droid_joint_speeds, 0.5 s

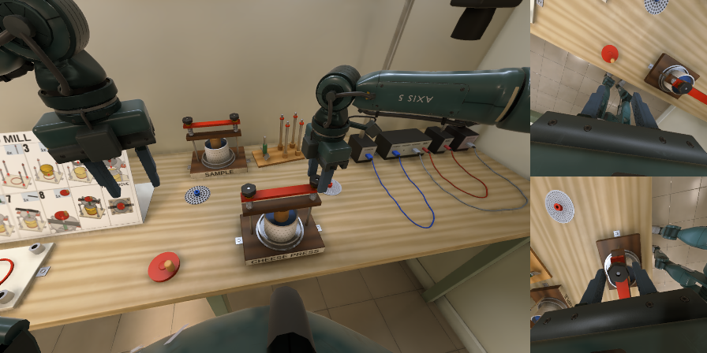R joints 105 25 -103 92 -77 83 -44, 479 -84 215, 1 0 -100, -95 -32 -1, 47. L joints 116 62 -90 125 -67 101 -85, 333 236 316, 0 0 -100, 50 -87 0, 47. Torso joints 492. Base. Head 5 42. Camera 112 7 546, 74 6 -67, 9 -100 0

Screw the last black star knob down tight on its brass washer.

[-0.08, 0.02, 0.11, -0.01, -0.07, 0.07, -1.96, 0.57, 0.00, 0.00, 0.00, 0.00, 0.00, 0.00, 0.00, 0.57, 0.001, 0.000, 0.000, 0.000, 0.00, 0.00]
